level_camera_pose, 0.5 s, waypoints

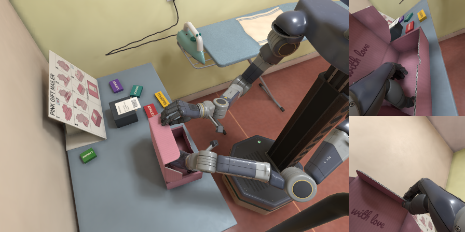R -58 721 481, -88 37 -29, -36 -93 -12, 0, tips 15 41 124, 20 53 126, 4 53 124, -12 53 121, -27 49 109. L 3 937 400, -2 100 -4, 78 -1 -63, 65, tips 15 -10 125, 21 -93 125, 4 -87 125, -12 -90 122, -27 -91 108. Base. Camera 954, -3 81 58, 100 3 0
R485680370412537471464407488000t500500500i500500500m500500500r500500500l500500500 L501734350498600496578499437065t500500500i500500500m500500500r500500500l500500500 B500500500

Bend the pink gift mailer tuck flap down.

R485678370416547472456412485003t500496500i500504500m500504500r500503500l500502500 L502738349500600495578497437068t500504500i500505501m500498501
